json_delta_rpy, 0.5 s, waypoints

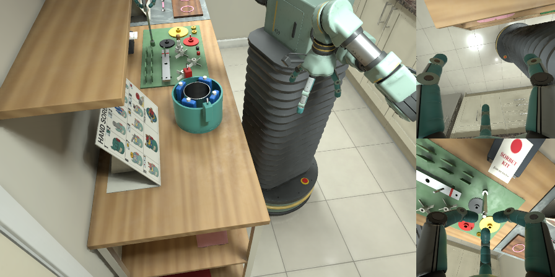R 457 -663 1087, 0 0 -100, -36 -93 0, 29, tips 0 -23 133, 20 11 132, -19 11 133. L 276 345 1189, 0 0 -100, 1 -100 0, 142, tips 0 82 147, 71 -41 147, -71 -41 147. Base. Camera 858 827 1780, -29 -60 -75, -89 46 -3

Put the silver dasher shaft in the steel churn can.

{"right": {"position": {"x": 0.6, "y": 0.7, "z": -80.8}, "rotation": {"roll": 0.0, "pitch": 0.1, "yaw": 1.0}, "thumb": {"thumb_x": 0.0, "thumb_y": 0.1, "thumb_z": 0.0}, "index": {"index_x": -0.4, "index_y": -0.3, "index_z": 0.2}, "middle": {"middle_x": 0.4, "middle_y": 0.7, "middle_z": 0.2}}, "left": {"position": {"x": -0.1, "y": 0.0, "z": 0.0}, "thumb": {"thumb_x": 0.0, "thumb_y": 0.0, "thumb_z": 0.2}, "index": {"index_x": 0.0, "index_y": 0.1, "index_z": 0.1}, "middle": {"middle_x": 0.0, "middle_y": 0.1, "middle_z": 0.0}}, "base": {"forward": 0.0, "left": -0.2, "turn_left": 0.0}}
